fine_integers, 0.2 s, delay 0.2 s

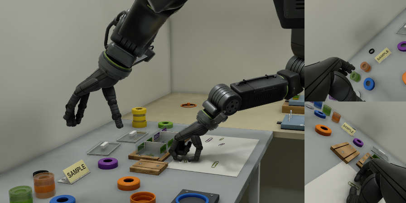R 360 -13 -2, 1 18 -98, 98 20 4, 5, tips 14 27 90, 15 53 92, 5 37 62, -8 34 56, -18 33 50. L 439 301 182, 0 0 -100, -100 0 0, 81, tips 13 10 103, 18 -89 104, 3 -90 105, -11 -90 102, -24 -88 86. Camera 16 1004 385, 39 -90 -20, -92 -39 -3
35960,-1307,-244,-19101,-23413,-2209,518,1449,2677,9013,1504,5258,9151,505,3652,6185,-802,3370,5569,-1774,3256,4999,43943,30061,18203,22204,-22198,-12,8060,1269,1038,10330,1771,-8905,10425,336,-8955,10525,-1051,-9010,10210,-2364,-8789,8573

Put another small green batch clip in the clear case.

35928,-1367,-381,-19098,-23419,-2189,0,1464,3018,9089,1504,4758,9151,503,3664,6180,-808,3424,5527,-1757,3258,5004,43910,30091,18199,22220,-22202,-9,8060,1269,1038,10329,1771,-8905,10425,336,-8955,10525,-1051,-9010,10210,-2364,-8789,8573
